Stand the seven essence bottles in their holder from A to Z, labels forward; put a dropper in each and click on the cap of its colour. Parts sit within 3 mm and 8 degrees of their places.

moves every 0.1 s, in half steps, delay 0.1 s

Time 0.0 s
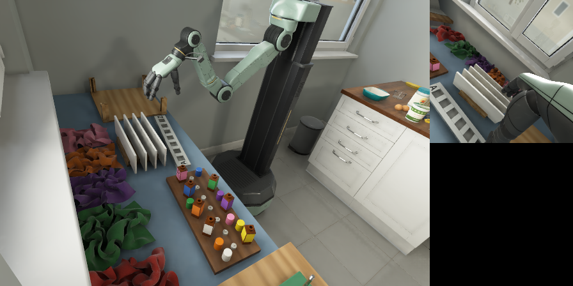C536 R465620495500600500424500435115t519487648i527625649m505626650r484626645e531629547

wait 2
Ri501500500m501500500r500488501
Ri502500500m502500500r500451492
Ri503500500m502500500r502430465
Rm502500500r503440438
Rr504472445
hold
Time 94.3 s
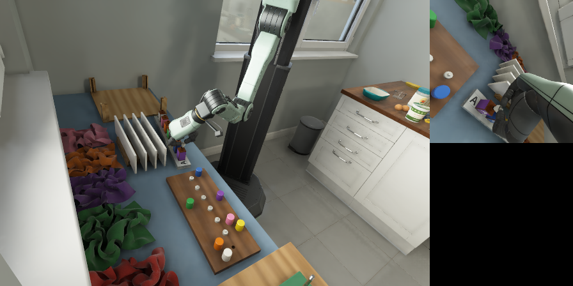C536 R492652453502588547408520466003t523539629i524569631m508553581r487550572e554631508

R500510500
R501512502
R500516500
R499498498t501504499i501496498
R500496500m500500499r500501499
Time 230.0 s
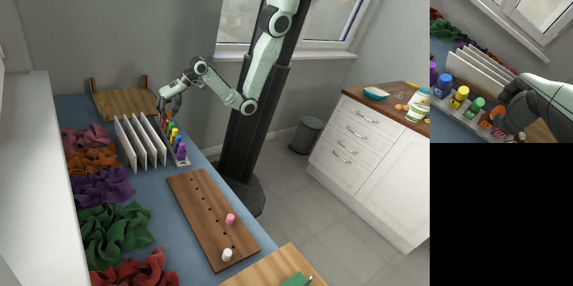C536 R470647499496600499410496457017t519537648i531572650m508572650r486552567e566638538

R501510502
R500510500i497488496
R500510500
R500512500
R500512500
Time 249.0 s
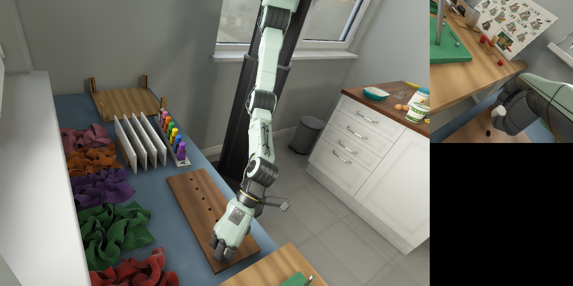C536 R539665345498600497443497418021t519533649i531572651m508574650r486549579e563597459

Rt500502500i500498500m499500500
Rt500510498i499493499m499498499r500500499
R500498500t501516496i499490498m500496497r500500496
R498480501t501512497i499493498
R498458504t501513497i499493498m500495498r500500496
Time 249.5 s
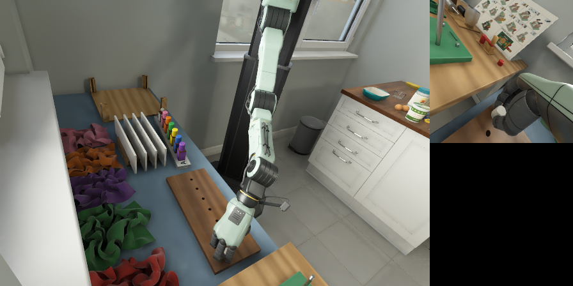C536 R539665346498600497443497418018t519535648i531570650m508572649r486549577e563598459

R493440515r500500497
R488430525500502500500t502514497m499494498r500500497
R484430536502504499500t502515496i498491497m500493497r500501497
R477442551503504500500t502517495m500492496r500501497
R471452562503506500500t502518495i498490496r500501497
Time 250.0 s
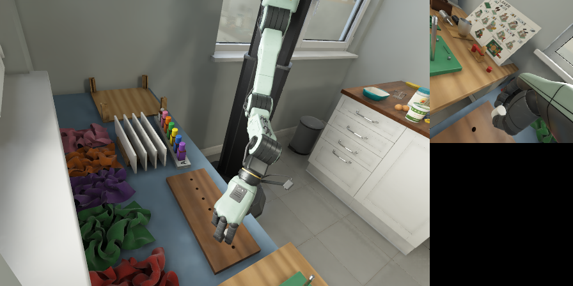C536 R536648352498600497442496419017t519535648i531570650m508572649r486549572e562604465

R463460575502508499500r500501497
R457466589502508499500m499492497
R452474602503508500500
R448484610503508500500r500501499
R447492613503510500500
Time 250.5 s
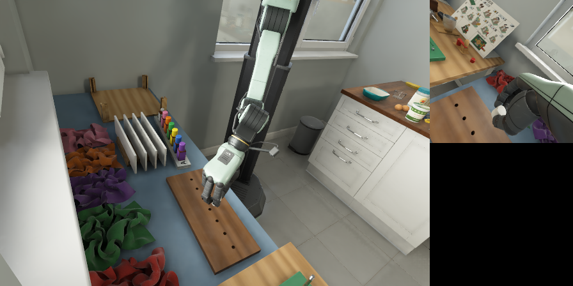C536 R525638376498600496436496423017t519535648i531570650m508572649r486550568e560616479

R446496614503510500500
R446500614504510499500
R447502616503510498500
R447502616502510499500
R446502614503510500500
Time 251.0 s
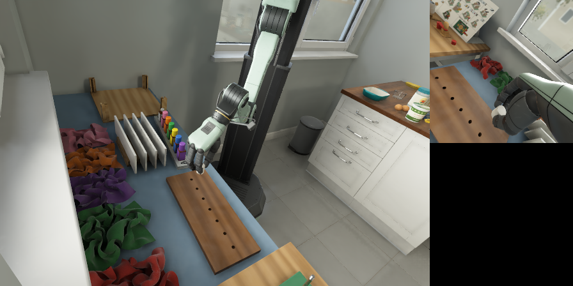C536 R511637408498600496430496429016t519535648i531570650m508572649r486551568e557628499

R444502615503512500500
R444500615503512500500
R446502614503510500500
R446502614503510500500
R445502617503510500500
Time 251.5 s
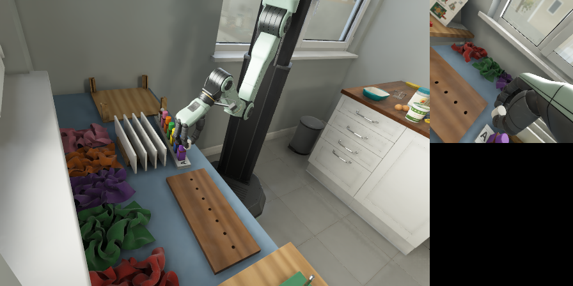C536 R497637439497600497423496436016t519535648i531570650m508572649r486551568e557634517

R447500616502510499500
R446500614502510499500
R446502614503512500500
R446502614503512500500
R446502614503510500500
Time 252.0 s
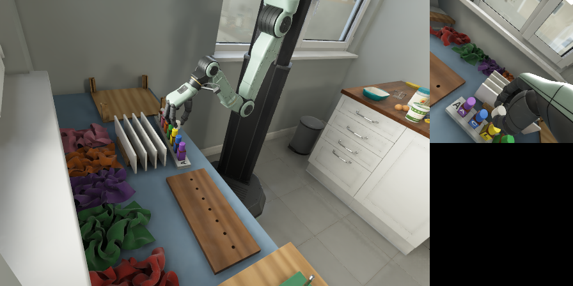C536 R482637471497600497417496444016t519535648i531570650m508572649r486551568e559636530

R446502614503510500500
R444504615503510500500
R445504617503512500500
R446508614501512502500
R448512607501510502500
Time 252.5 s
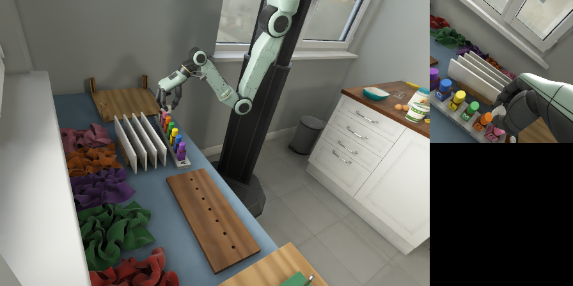C536 R468638503497600498412497452016t519535648i531570650m508572649r486551568e558637537

R454518598503508500500
R466526573503506500500
R480534538
R492532513
R498522501501502502500
